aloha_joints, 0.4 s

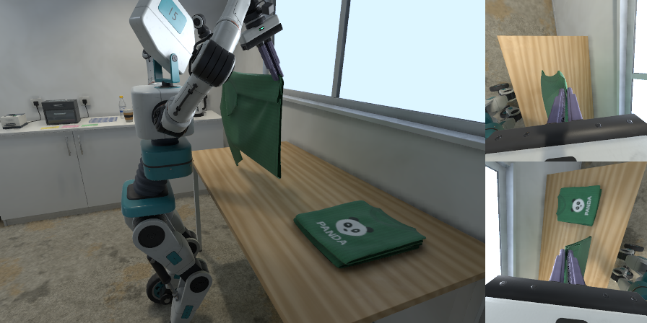R joints 157 55 -101 97 -65 108 -46, 392 -303 1299, 47 0 -88, -88 0 -47, 8. L joints 2 132 41 95 128 -94 -60, 397 325 1299, 46 0 -89, 89 0 46, 7. Torso joints 336. Base. Camera -48 -1147 1338, 33 88 -34, 94 -35 0
[0.037, 2.304, 0.717, 1.659, 2.234, -1.635, -1.042, 0.06, 2.739, 0.966, -1.759, 1.698, -1.136, 1.892, -0.804, 0.06, 0.336, 0.000, 0.000, 0.000]

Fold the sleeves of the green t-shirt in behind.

[-0.017, 2.297, 0.701, 1.681, 2.200, -1.563, -1.038, 0.06, 2.704, 0.974, -1.814, 1.721, -1.174, 1.812, -0.820, 0.06, 0.334, 0.000, 0.000, 0.000]
